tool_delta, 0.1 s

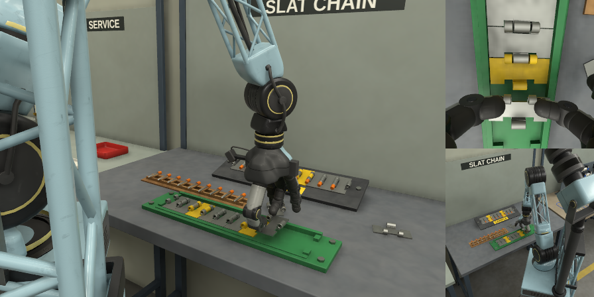R 108 349 689, 5 100 7, 56 -9 83, 34, tips 0 -29 158, 30 95 176, 0 27 160, -30 95 177. Camera 394, 1 26 96, 100 -2 0

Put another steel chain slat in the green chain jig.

R499499503503501499486t500515492i500500500m500476488r500500500
